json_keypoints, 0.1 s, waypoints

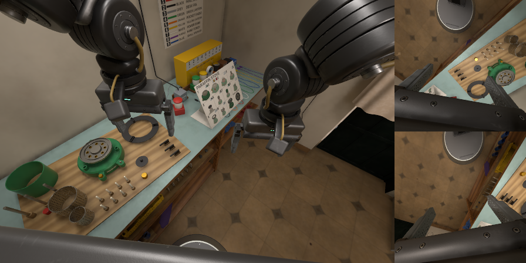R 364 -130 444, 0 0 -100, 0 100 0, 110. L 356 149 508, 0 0 -100, 0 100 0, 110. Base. Head 5 50. Camera 126 5 787, 64 6 -77, 9 -100 0
{"right": {"points": [363.5, -130.0, 563.8, 363.7, -194.8, 443.7, 363.6, -64.8, 443.9]}, "left": {"points": [355.7, 149.0, 628.0, 355.6, 214.2, 508.1, 355.7, 84.2, 507.9]}, "base": [0.0, 0.0, 0.000], "head": [0.092, 0.876]}

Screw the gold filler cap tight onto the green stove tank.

{"right": {"points": [364.4, -128.2, 563.5, 364.4, -193.1, 443.5, 364.4, -63.1, 443.6]}, "left": {"points": [356.6, 151.2, 627.9, 356.5, 216.1, 507.9, 356.6, 86.1, 508.0]}, "base": [21.1, 0.4, 0.038]}
